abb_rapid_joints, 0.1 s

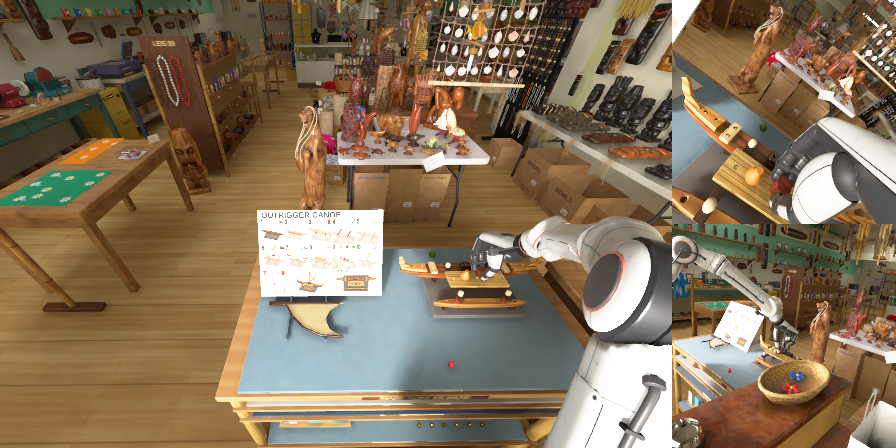R joints 9 30 93 32 35 -72, 745 -15 143, 0 0 -100, 92 40 0, 13, tips 20 46 177, 33 81 178, 9 81 178, -14 61 80, -31 59 72. Torso joints 565. Base. Camera 22 189 804, 72 30 -62, 38 -92 0
MoveAbsJ [8.8,30.4,93.4,31.8,34.5,-72.3], vmax, fine, tool0;
g_MoveTo 13.3;
Set_thumb [20.2,46.5,176.8];
Set_index [33.5,80.8,178.2];
Set_middle [8.6,81.3,178.0];
Set_ring [-14.2,61.3,79.6];
Set_little [-31.1,59.2,72.3];
Set_torso [565.1];
Set_base [0.0,0.0,0.0];

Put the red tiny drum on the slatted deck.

MoveAbsJ [8.5,30.9,93.3,32.2,33.7,-72.1], vmax, fine, tool0;
g_MoveTo 0.4;
Set_thumb [20.7,54.8,174.7];
Set_index [32.6,76.8,176.8];
Set_middle [8.7,77.0,176.0];
Set_ring [-14.6,61.0,79.6];
Set_little [-30.5,59.1,72.3];
Set_base [0.1,-0.2,0.0];
